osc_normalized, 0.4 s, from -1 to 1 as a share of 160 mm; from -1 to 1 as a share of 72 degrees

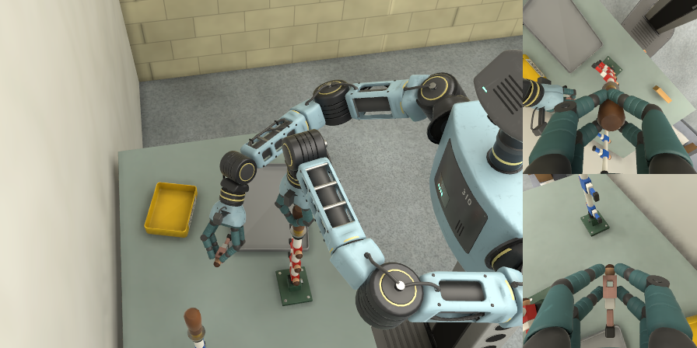R 609 -113 157, 31 56 -77, 87 -49 0, 11, tips 18 -14 130, 19 14 131, -19 14 131, -19 -14 131. L 431 -69 347, 0 0 -100, -67 74 0, 0, tips 21 3 127, 19 -9 130, -19 -5 129, -19 6 129. Base. Camera 615 596 1403, -9 -60 -80, -99 17 -1

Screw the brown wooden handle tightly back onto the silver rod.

[0.000, 0.000, 0.000, 0.000, 0.000, 0.000, 0.79, 0.000, 0.000, 0.000, 0.000, 0.000, 0.000, 0.000, 0.000, 0.000, 0.000, 0.000, 0.000, 0.002, 0.001, -0.007, -0.004, -0.001, -0.074, 1.00, 0.000, 0.000, 0.000, 0.000, 0.000, 0.000, 0.000, 0.000, 0.000, 0.000, 0.000, 0.000, 0.000, 0.000, 0.000]
